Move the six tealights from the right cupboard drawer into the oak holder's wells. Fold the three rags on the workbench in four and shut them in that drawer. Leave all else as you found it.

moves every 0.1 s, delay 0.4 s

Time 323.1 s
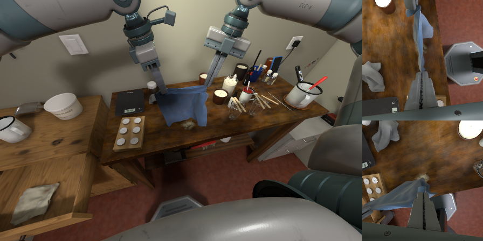C550 R527570354475597494595523478002e621519331 L485570343521598506525501403002e392519310 E486550

L497499498
hold
hold
R502498498
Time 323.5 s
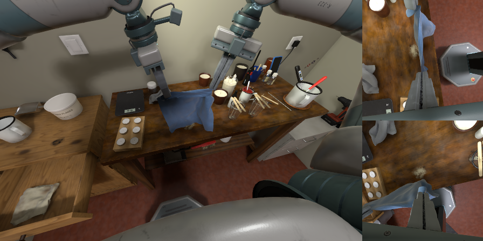C550 R530568348475597494595523478002e626519327 L488568337521598506525501403002e393516310 E486550

hold
hold
hold
hold
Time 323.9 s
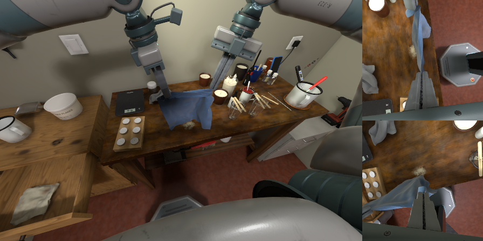C550 R530568348475597494595523478002e626519327 L488568337521598506525500403002e393516310 E486550

hold
hold
hold
hold
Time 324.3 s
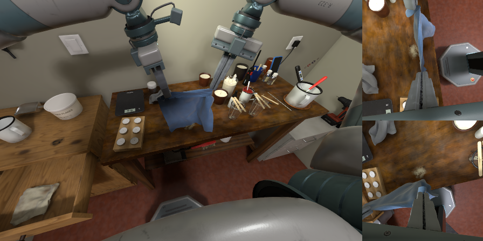C550 R530568348475597494595523478002e626519326 L488568337521598506525500403002e393516310 E486550

hold
hold
hold
hold
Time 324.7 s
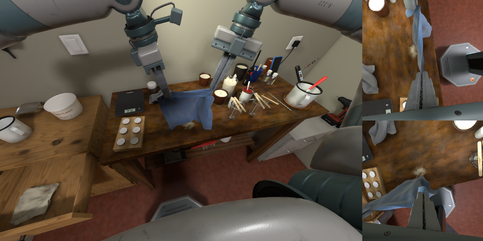C550 R530568348475597494595523478002e626519327 L488568337521598506525500403002e393516310 E486550

hold
hold
hold
hold
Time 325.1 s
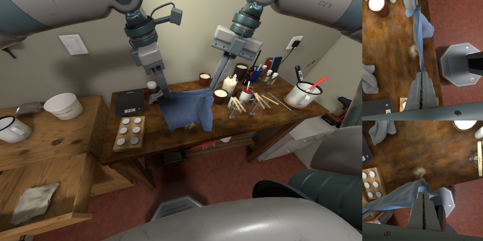C550 R530568348475597494595523478002e626519326 L488568337521598506525500403002e393516310 E486550

hold
hold
hold
hold
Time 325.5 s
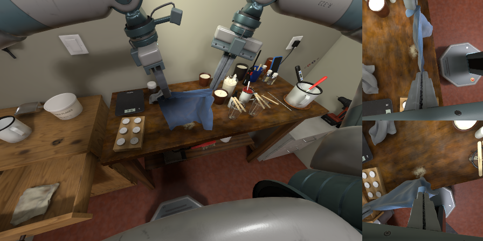C550 R530568348475597494595523478002e626519327 L488568337521598506525500403002e393516310 E486550

hold
hold
hold
hold
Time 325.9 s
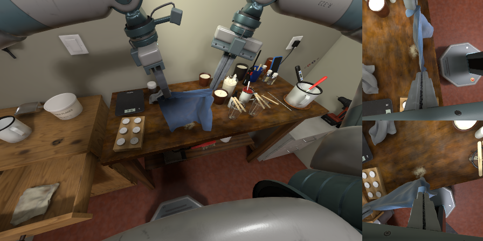C550 R530568348475597494595523478002e626519327 L488568337521598506525500403002e393516310 E486550

hold
hold
hold
hold
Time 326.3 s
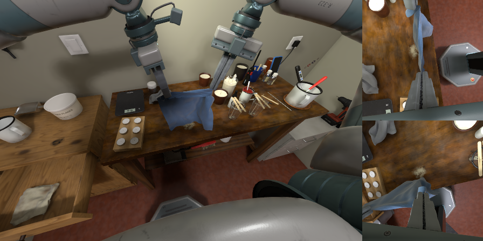C550 R530568348475597494595523478002e626519327 L488568337521598506525500403002e393516310 E486550

hold
hold
hold
hold
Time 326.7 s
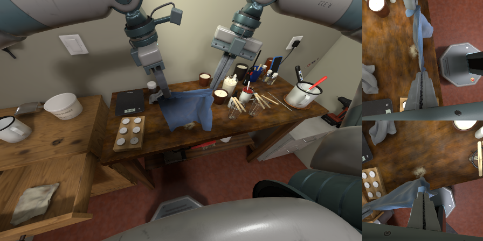C550 R530568348475597494595523478002e626519327 L488568337521598506525500403002e393516310 E486550

hold
hold
hold
hold
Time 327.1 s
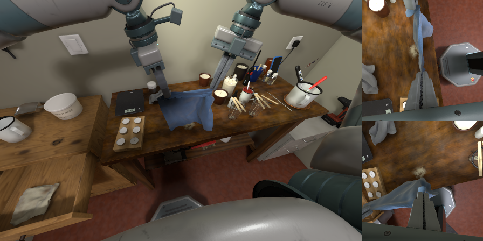C550 R530568348475597494595523478002e626519327 L488568337521598506525500403002e393516310 E486550

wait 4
R505504498499507497500 L501505498
R508510498498514496500 L504510498
R511514497497520495500 L507515497
R512515498496522495500 L508516497
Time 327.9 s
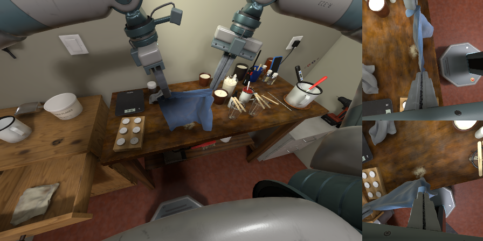C550 R530568348475597494595523478002e626519327 L488568337521598506525500403002e393516310 E486550

R511516499495523495500 L507517499
R508518503496522496500 L505518502
R502522510497516497500e497503504 L499522510
R495526518e491505510 L494525519
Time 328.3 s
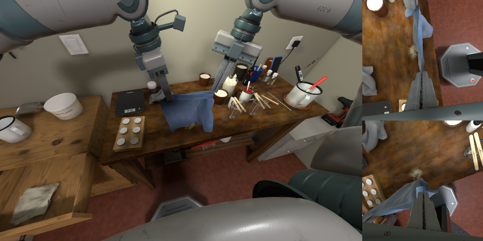C550 R532571347478597495591519463002e627520326 L490571336521598505525500403002e395517311 E486550

R490528526 L489528526
R487529530 L486530530
R486529531 L485530531
R486528530 L485528530e496521503
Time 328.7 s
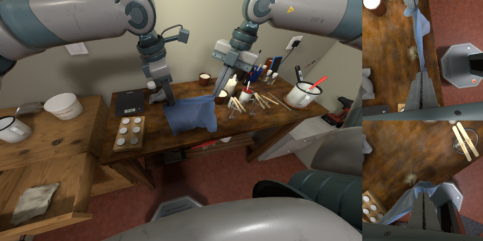C550 R534578349480598495581513443002e628521326 L492578338521598505525500403002e396520313 E486550

R486527530 L485526529e497517502
R487526529 L486525528
R487525529 L486525528
R488525528501501499500 L487525528
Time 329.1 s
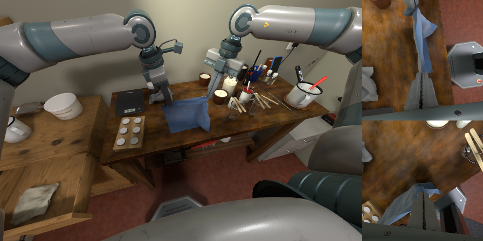C550 R531588359481598494581512442002e623524331 L488588348521598505525500403002e395528315 E486550

R488526528500507498500 L487526527500500502500
R489526527500513496500e474504517 L488526526499500504500
R490526526500518494500 L489526525499500505500
R491525525500520493500 L490526525499500506500
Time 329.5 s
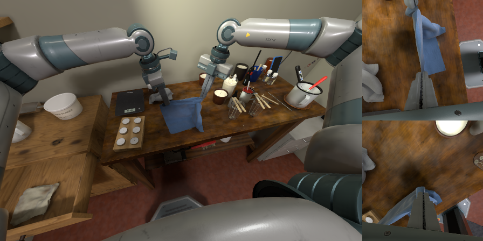C550 R526597369481598494581512442002e617528336 L484597358521598505525500403002e394534315 E486550

R491526525499520494500 L491526524500500506500
R491527525499519494500 L491526524500500505500
R492528525500513496500 L492528525
R492529524 L491530525500500502500
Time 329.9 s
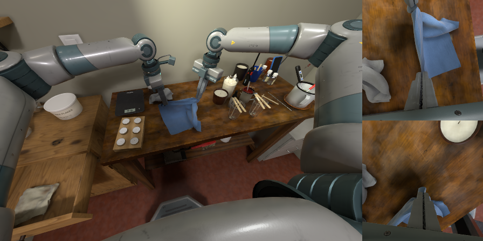C550 R523606379485599496572508431002e609530342 L480606368517599503525499403002e397540317 E486550

R493530524 L492530524
R492530523 L493529523e516518506
R493528522 L493528522e515516505
R494524520 L494524520
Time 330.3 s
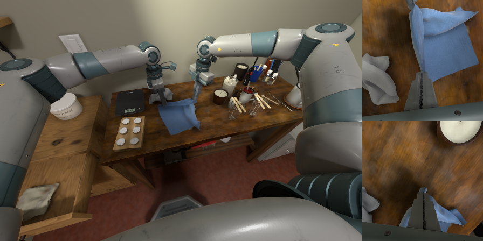C550 R520616387491599497558503418002e600532347 L477616376512599502525499403002e403544320 E486550

R496516513 L495516513
hold
hold
hold
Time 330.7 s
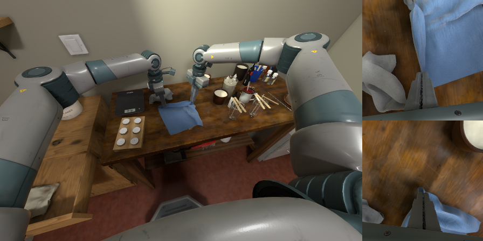C550 R518626396491600497557503418002e594539350 L475626384511599502524499403002e407551322 E486550

R500499499500501500500
L500501498
R500498499 L500500498
R500492497500500499500 L501494495500497500500
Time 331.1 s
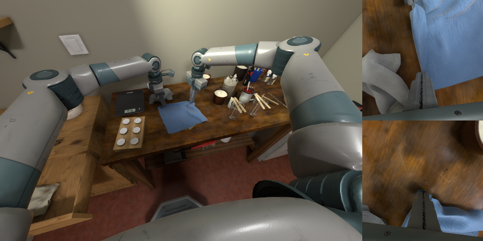C550 R517629398491600498557504418002e591542351 L474629387511599503525500403002e409553323 E486550

R501483496 L502485491499493501500
R501477494500500498500 L503478487499489501500
R502474492 L504474484498488501500
R503475488 L506474481498491501500
